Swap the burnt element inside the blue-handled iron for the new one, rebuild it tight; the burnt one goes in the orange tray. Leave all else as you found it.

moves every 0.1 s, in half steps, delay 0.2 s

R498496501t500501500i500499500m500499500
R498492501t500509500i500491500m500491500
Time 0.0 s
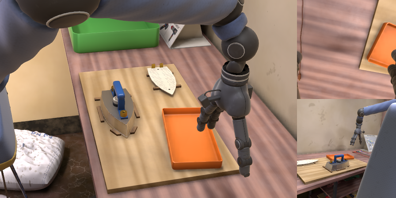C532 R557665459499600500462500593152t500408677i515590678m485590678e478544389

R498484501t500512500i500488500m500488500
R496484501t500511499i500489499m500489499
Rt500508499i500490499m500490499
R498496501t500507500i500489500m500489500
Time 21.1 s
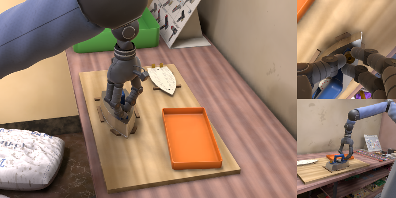C532 R493686527500600500431500427000t500488674i515517678m485501672e492559425

Ri500477490
Rt500512495i500478491
R496500499t500506498i500489496m500499500
R497502497500502500500t500499500i500501500m500501500
R497504497500520500500t500499500i500502500m500502500
R497504497500550500500t500498500i500503500m500504501
R497502497498572501500t500497500i500503500m500506501e507512497
R497502497498578501500t500490500i500508499m500517503
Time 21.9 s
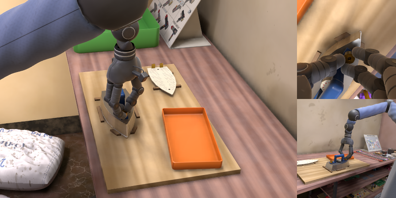C532 R493686527500600501425500434001t500486675i515519679m485501672e492560424

R492502484498560500500t500485501i500510499m500527505
R481500460500528500500t500486501i500506499m500531506
R475498465t500494501m500528506e489504460
R476496496m500507502
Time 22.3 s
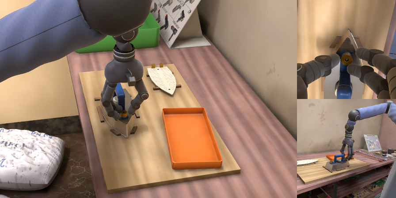C532 R492687525500600500403500475026t500474676i515527678m485519675e493562423

R481496526m500496501
R485498538
R488498540t500504500m500495500
R490498535t500507499
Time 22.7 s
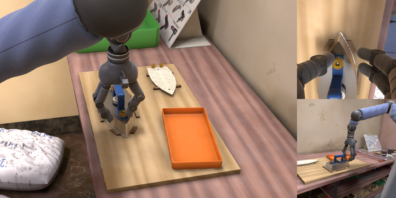C532 R489686524500600500403500476041t500466677i515528678m485531678e492561421

R507498514t500508499
R528498486
R525498463t500501500e492510455
R501498451t500498500
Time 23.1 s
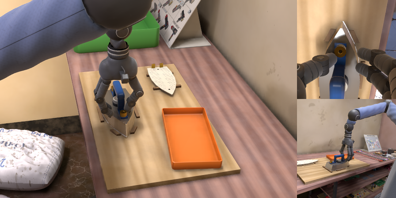C532 R489686529500600500403500475033t500472676i515528678m485528678e494561427

R483496469
R477498501
R481498526
R485498536
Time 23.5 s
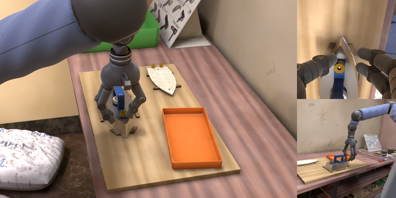C532 R490686521500600501403500475034t500471676i515528678m485528678e492562418

R487498538
R490498535t500507499
R506496516t500507499e502500509
R528496488t500506499e497506479
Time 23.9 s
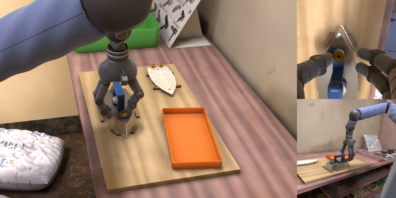C532 R488686528500600500403500475038t500467677i515528678m485528678e494561425

R525498463t500501500e493512453
R502498449t500499500e489514444
R483498469t500498500e492508465
R477496501
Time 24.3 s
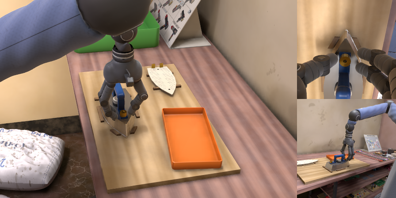C532 R492686522499600501403500475033t500473677i515528678m485528678e492562420

R481498528
R485498536
R487498538
R490498535t500507499
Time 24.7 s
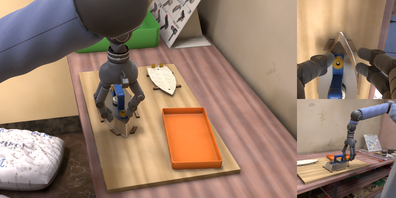C532 R489686525500600500403500476040t500466677i515528678m485528678e493561423

R507498514t500507499
R528498486t500506499e497506477
R525498463t500501500
R501498451t500499500
